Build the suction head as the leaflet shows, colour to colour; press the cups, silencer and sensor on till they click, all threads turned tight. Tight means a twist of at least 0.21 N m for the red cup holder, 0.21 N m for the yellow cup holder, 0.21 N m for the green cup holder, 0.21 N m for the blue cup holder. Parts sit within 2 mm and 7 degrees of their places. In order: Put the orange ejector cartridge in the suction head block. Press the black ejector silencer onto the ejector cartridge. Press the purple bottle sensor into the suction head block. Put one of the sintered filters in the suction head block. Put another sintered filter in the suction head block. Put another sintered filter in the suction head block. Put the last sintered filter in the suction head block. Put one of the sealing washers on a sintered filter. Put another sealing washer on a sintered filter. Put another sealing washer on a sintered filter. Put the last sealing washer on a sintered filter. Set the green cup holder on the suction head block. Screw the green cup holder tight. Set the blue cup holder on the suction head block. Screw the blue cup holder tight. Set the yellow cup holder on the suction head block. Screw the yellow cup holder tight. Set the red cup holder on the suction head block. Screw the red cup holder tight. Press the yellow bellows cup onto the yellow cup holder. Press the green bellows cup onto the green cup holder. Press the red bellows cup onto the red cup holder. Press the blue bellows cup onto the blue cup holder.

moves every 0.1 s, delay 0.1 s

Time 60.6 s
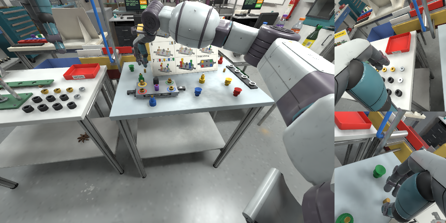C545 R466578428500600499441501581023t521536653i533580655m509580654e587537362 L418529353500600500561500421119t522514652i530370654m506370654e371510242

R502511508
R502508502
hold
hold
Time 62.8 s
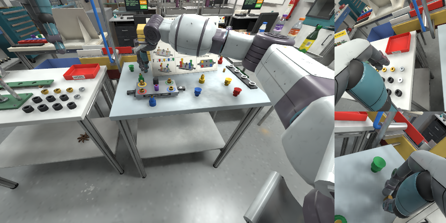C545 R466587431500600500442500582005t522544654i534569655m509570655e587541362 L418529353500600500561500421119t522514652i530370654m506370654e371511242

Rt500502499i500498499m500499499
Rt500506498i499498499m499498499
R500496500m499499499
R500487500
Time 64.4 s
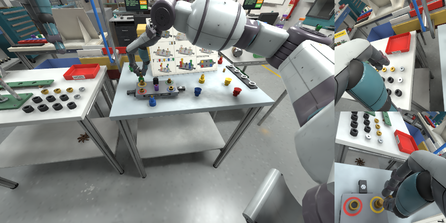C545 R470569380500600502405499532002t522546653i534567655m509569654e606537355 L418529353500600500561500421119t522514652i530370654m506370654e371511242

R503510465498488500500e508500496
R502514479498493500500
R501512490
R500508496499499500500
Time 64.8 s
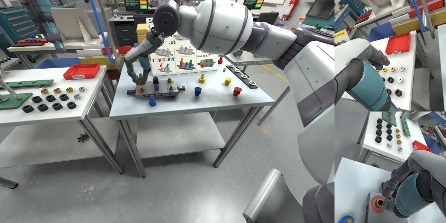C545 R471573370500600500402500521002t522546653i534567655m509569654e609537354 L418528353500600500561500421119t522514652i530370654m506370654e371510242

hold
hold
hold
R500502500
R500505500
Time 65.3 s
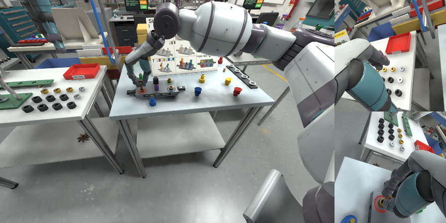C545 R471574370500600500402500520002t522546653i534567655m509569654e609537354 L418528353500600500561500421119t522514652i530370654m506370654e371510242

R500508500
R500508500
R500508500
R500507500
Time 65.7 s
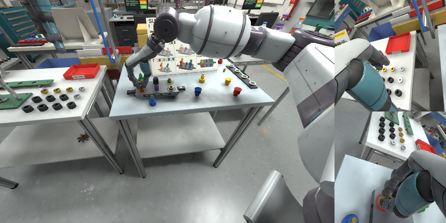C545 R471577369500600500402500520002t522546653i534567655m509569654e609538354 L418528353500600500561500421119t522514652i530370654m506370654e371510242

R500505500
hold
hold
hold
Rt500503499i499499499m500498499
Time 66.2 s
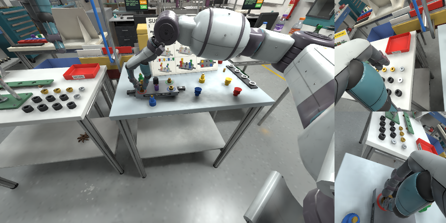C545 R471578369500600500402500520002t522546653i534567655m509569654e609538353 L418528353500600500561500421119t522514652i530370654m506370654e371510242

Rt501500500i500499500m500499500
Rt500499500i500501500m500501500
hold
Rt500499500i500502500m500502500
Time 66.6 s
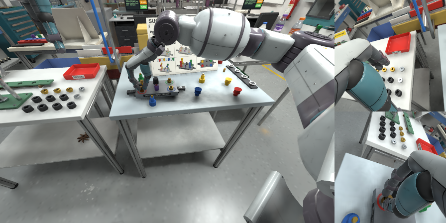C545 R471578369500600500402500520004t522544653i534568655m509570654e609538353 L418528353500600500561500421119t522514652i530370654m506370654e371510242

Rt500499500i500502500m500502500
Rt500495500i500506500m500506500
Rt500492500i500511500m500509500
Rm500507500
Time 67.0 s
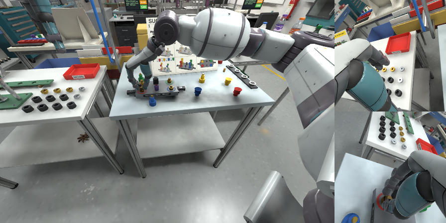C545 R471578369500600500402500520014t522540653i534574654m509576654e609538353 L418528353500600500561500421119t522514652i530370654m506370654e371510242

Rt499496500
hold
hold
R500495500
R500487500
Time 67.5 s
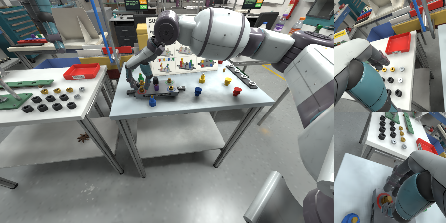C545 R471578369500600500402500520023t521536653i534580655m509580654e609538353 L418528353500600500561500421119t522514652i530370654m506370654e371510242

R507481504500502500500
R520481511500507500500
R535485518500513500500
R546492524500516500500
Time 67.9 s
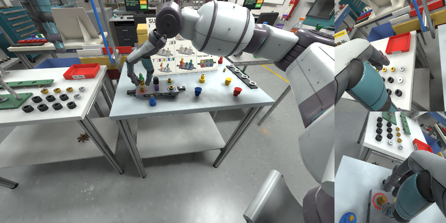C545 R476572372500600500404500526023t521536653i534580655m509580654e615537350 L418529353500600500561500421119t522514652i530370654m506370654e371510242

R552499527500517500500e540496474
R553502528499518500500e540496472
R552501527500518500500
R552502527500517499500
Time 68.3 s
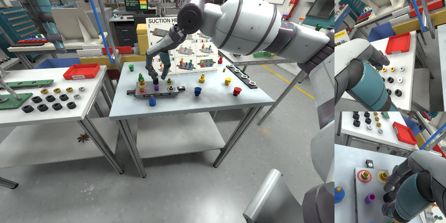C545 R496571383499600499413499549023t521536653i534580655m509580654e630536340 L418529353500600500561500421119t522514652i530370654m506370654e371510242

R553503527500517499500
R553502528500517499500
R553502527500518500500
R552502528501518499500
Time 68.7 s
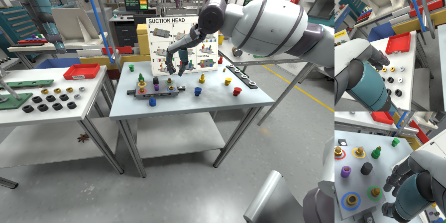C545 R517572393500600499426500568023t521536653i534580655m509580654e642535329 L418529353500600500561500421119t522514652i530370654m506370654e371511242

R552502528501518499500
R552502528500517499500
R553502527500517500500e517501481
R553502527501517499500
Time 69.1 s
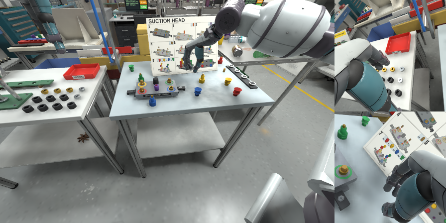C545 R538572405500600499445501584023t521536653i534580655m509580654e649535320 L418529353500600500561500421119t522514652i530370654m506370654e371511242

R553502527501518499500
R552502527500518499500
R552502528500517500500
R552502528501517499500
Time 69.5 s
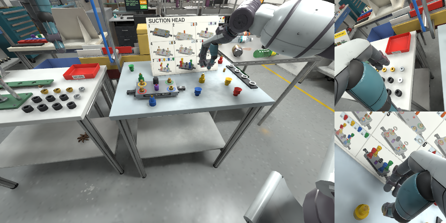C545 R559573415499600499467501595023t521536653i534580655m509580654e654534314 L418528353500600500561500421119t522514652i530370654m506370654e371510242

R552503528501517499500e506502492
R552503527501518499500
R548505525500517499500
R541511521500514499500
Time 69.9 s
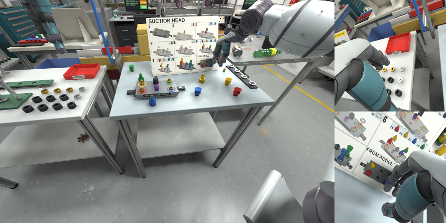C545 R580574426499600500491500600023t521536653i534580655m509580654e655534311 L418529353500600500561500421119t522514652i530370654m506370654e371511242

R528514515501510499500
R516516509501506499500
R506512504
R502507501
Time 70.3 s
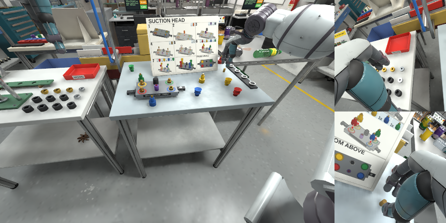C545 R591580432500600499503501600023t521536653i534580655m509580654e656534311 L418529353500600500561500421119t522514652i530370654m506370654e371510242

hold
hold
hold
R499508500
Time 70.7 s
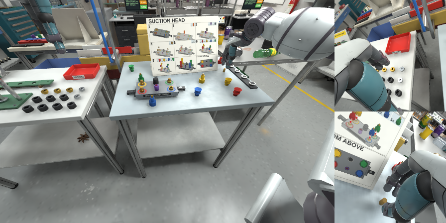C545 R591581432500600500503500600023t521536653i534580655m509580654e656534311 L418529353500600500561500421119t522514652i530370654m506370654e371510242

R499515500
R499518500
R500513500
R500507500
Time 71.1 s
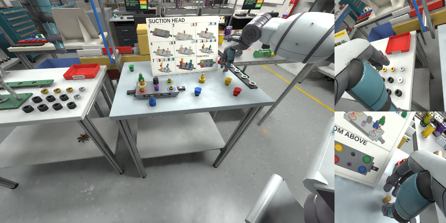C545 R591586432500600500503500600023t521536653i534580655m509580654e656534310 L418529353500600500561500421119t522514652i530370654m506370654e371510242

hold
hold
Rt500501500i499498500m500498500
Rt500505500i499495500m500495500
Ri500495500
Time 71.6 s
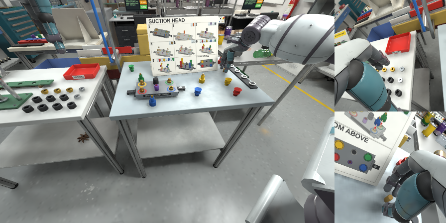C545 R591587432500600500503500600020t521537653i533578655m509578655e656534310 L418529353500600500561500421119t522514652i530370654m506370654e371510242

Rt500504500i500495500m500495500
Rt500504500i500495500m500495500
Ri500495500m500495500
Rt500504500i500494500m500495500
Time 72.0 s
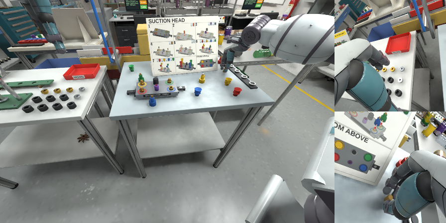C545 R591587432500600500503500600008t521543653i534572655m509571655e656534310 L418529353500600500561500421119t522514652i530370654m506370654e371510242

Rt500504500i500494500m500495500
Rt500504500i500494500m500495500
Rt500502499i500498499m500499499
Rt501505498i499498498m499498498
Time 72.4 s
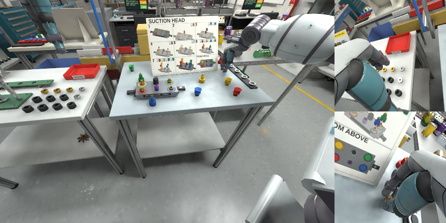C545 R591587432500600500503500600003t521544654i534567655m509568655e656534310 L418529353500600500561500421119t522514652i530370654m506370654e371510242

Rt501506498
R500499500t501507498i499497499m500497499
R500492500i499496499
R499483499i499495499
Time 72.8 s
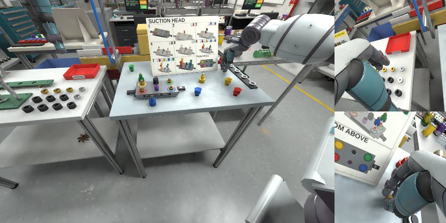C545 R591586432500600500503500600002t521546653i534568655m509568654e656534310 L418529353500600500561500421119t522514652i530370654m506370654e371510242

R494472496500497500500e501503499
R487466491500494500500e500503500
R474471483500491500500e500502500
R462482474500488500500
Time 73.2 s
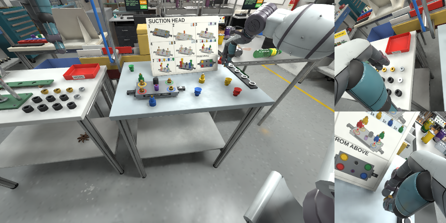C545 R586574428500600500496500600002t521545653i534568655m509568654e656534310 L418529353500600500561500421119t522514652i530370654m506370654e371510242

R454491469500486500500
R453496468499486500500
R452497468499486500500
R452498468499486500500e496502507
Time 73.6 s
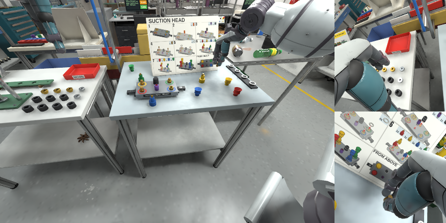C545 R567572416501600500478500597002t521545653i534568655m509568654e656534311 L418528353500600500561500421119t522514652i530370654m506370654e371510242

R452497468499486501500e495503508
R453497468499486501500e495504509
R453497467499487501500
R452497467499487500500
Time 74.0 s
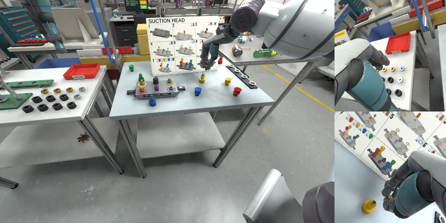C545 R548571403500600501460500591002t521545653i534568655m509568654e653535315 L418529353500600500561500421119t522514652i530370654m506370654e371510242

R452498467499486500500
R452498468499486501500
R453497468500486501500
R453497468500486500500
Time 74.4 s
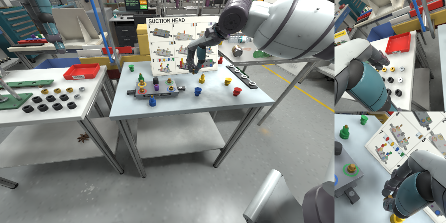C545 R529570390500600501443500582002t521545653i534568655m509568654e648535321 L418529353500600500561500421119t522514652i530370654m506370654e371510242

R453498468499486500500
R454500468499487501500
R459504472499488501500
R467509478500490501500
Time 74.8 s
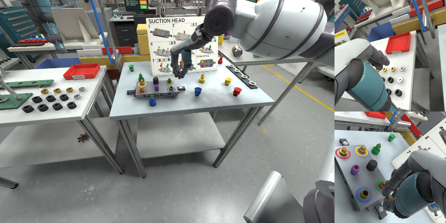C545 R512570378500600501429500571002t521545653i534568655m509568654e640535330 L418529353500600500561500421119t522514652i530370654m506370654e371510242

R480513486499494500500
R490514493499497500500
R497509498
hold
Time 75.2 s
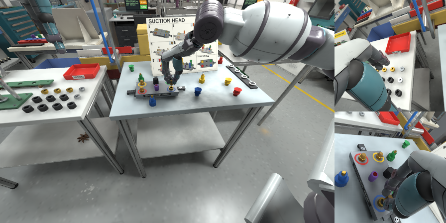C545 R506574374501600500425501566002t521545653i534568655m509568654e637536333 L418529353500600500561500421119t522514652i530370654m506370654e371510242

R500500500
hold
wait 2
R500502500
R500505500
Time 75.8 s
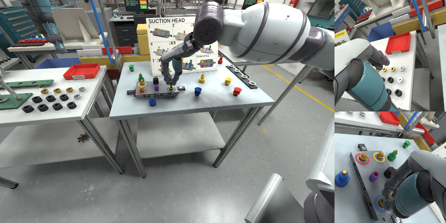C545 R506574374500600500425500566002t521545653i534568655m509568654e637536333 L418529353500600500561500421119t522514652i530370654m506370654e371510242

R500507500
R500508501
R500507501
R500507500
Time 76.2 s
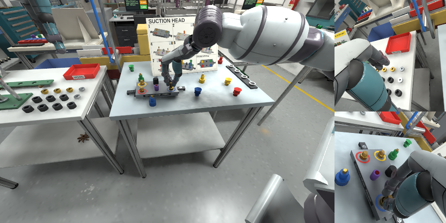C545 R506577374500600500425501566002t521545653i534568655m509568654e637537333 L418529353500600500561500421119t522514652i530370654m506370654e371511242

hold
hold
hold
Rt500504499i499497499
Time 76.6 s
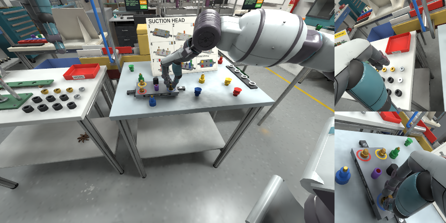C545 R506579374500600500425500566002t521545653i534568655m509568654e638537333 L418529353500600500561500421119t522514652i530370654m506370654e371510242

Rt500501500i500499500m500499500
Rt500499500i500501500m500501500
hold
Rt500499500i500501500m500501500
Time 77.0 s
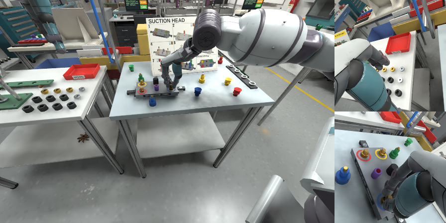C545 R506579374500600500425500566004t521544653i534569655m509569655e638537333 L418529353500600500561500421119t522514652i530370654m506370654e371510242

Ri500501500m500502500
Rt500497500i500503500m500504500
Rt500493500i500511500m500510500
Rt500490500i499513499m500512500
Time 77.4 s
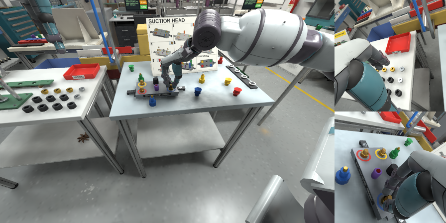C545 R506579374500600500425500566012t521541653i534573655m509573655e638537333 L418529353500600500561500421119t522514652i530370654m506370654e371510242

Rt500488500i500512499m500512500
Rt500488500i500510500m500510500
Rt500491500i500508500m500508500
Rt500496500
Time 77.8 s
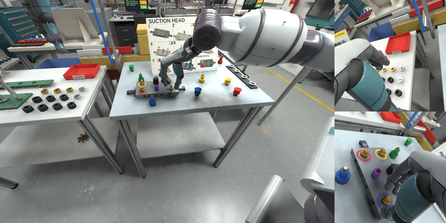C545 R506579374500600500425500566040t521527653i534587655m509587655e638537333 L418529353500600500561500421119t522514652i530370654m506370654e371510242

Ri500502500
R500499500
R500492500
R503484501
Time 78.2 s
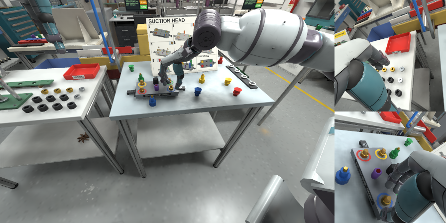C545 R506578374500600500425501566043t521526653i534589655m509589655e637537333 L418529353500600500561500421119t522514652i530370654m506370654e371510242

R515480505
R529483510
R544491515
R552498517e532498463 Le499500500
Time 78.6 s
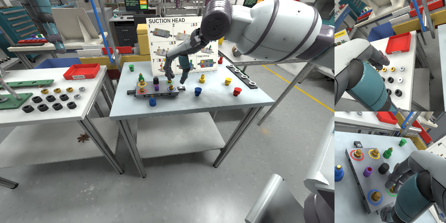C545 R516571377500600500425500566043t521526653i534589655m509590655e644535327 L418529353500600500561500421119t522514652i530370654m506370654e371511242

R556503519e533500461
R556505519e529500461
R555504519e526500463
R556506519
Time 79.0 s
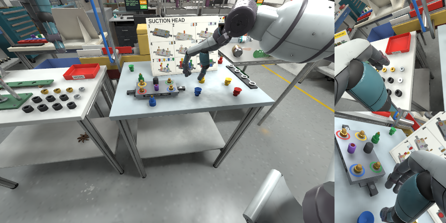C545 R538573385500600500425500566043t521526653i534589655m509590655e655535311 L418529353500600500561500421119t522514652i530370654m506370654e371510242

R556504519
R556505519500499500500
R555504519e514501473
R556504519e511503477
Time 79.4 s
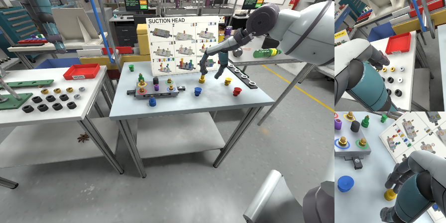C545 R560574392499600500424500565043t521526653i534589655m509590655e662534299 L418529353500600500561500421119t522514652i530370654m506370654e371510242

R556505519e509503480
R556505519e508503482
R555505519
R555504519
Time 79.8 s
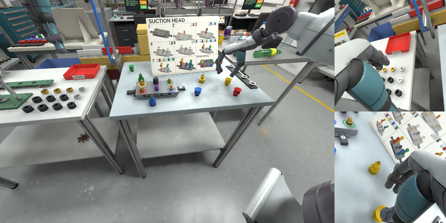C545 R582576400499600500424499565043t521526653i534589655m509590655e665536291 L418529353500600500561500421119t522514652i530370654m506370654e371510242

R556505519
R554505518e502504495
R548506516e501506497
R540508513
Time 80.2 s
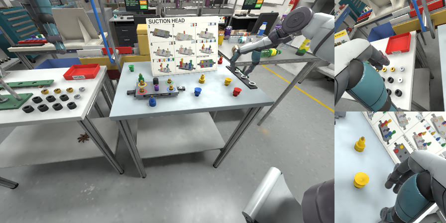C545 R603578407499600500424499565043t521526653i534589655m509590655e666537289 L418529353500600500561500421119t522514652i530370654m506370654e371510242

R528509510
R517509506
hold
R502503500
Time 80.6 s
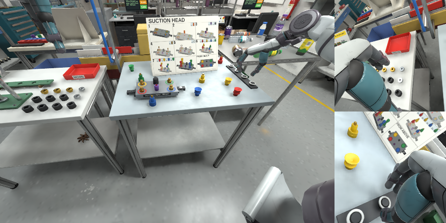C545 R612581410499600500424499565043t521526653i534589655m509590655e667537288 L418528353500600500561500421119t522514652i530370654m506370654e371510242

hold
R500500500
hold
R500504500
R500510500
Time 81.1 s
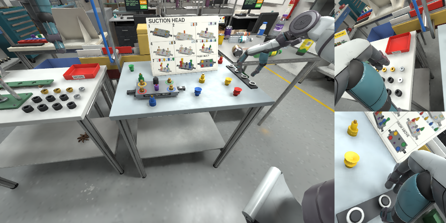C545 R612582410500600500424500565043t521526653i534589655m509590655e667537288 L418528353500600500561500421119t522514652i530370654m506370654e371510242

R500514500
R500513500
R500509500
hold
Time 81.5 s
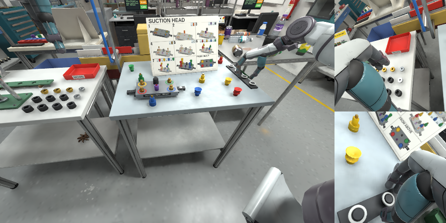C545 R612586410500600500424500565043t521526653i534589655m509590655e667537288 L418528353500600500561500421119t522514652i530370654m506370654e371510242

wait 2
Rt500504500i500496500m500496500
Rt500505500i500495500m500495500
Rt500505500i500495500m500495500
Rt500504500i500495500m500495500
